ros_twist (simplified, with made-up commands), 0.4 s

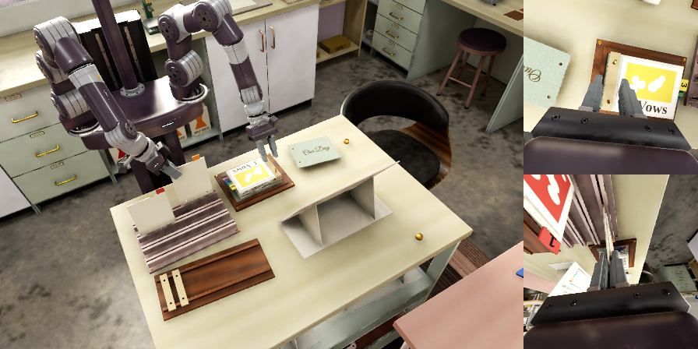R 400 31 173, 2 46 -89, -100 -6 -5, 7. L 385 356 85, 48 4 -87, 7 -100 0, 30. Base. Camera 1259 -17 1011, -64 25 -73, 41 91 -6

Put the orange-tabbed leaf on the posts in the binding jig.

right_twist: {linear: {x: -0.015, y: 0.040, z: 0.041}, angular: {x: 0.30, y: 0.34, z: -0.31}}
right_gripper: {position: 0.000}
left_twist: {linear: {x: -0.094, y: 0.097, z: 0.041}, angular: {x: 0.00, y: 0.01, z: -0.01}}
left_gripper: {position: 0.030}
cmd_vel: {linear: {x: 0.000, y: 0.000}, angular: {z: 0.000}}
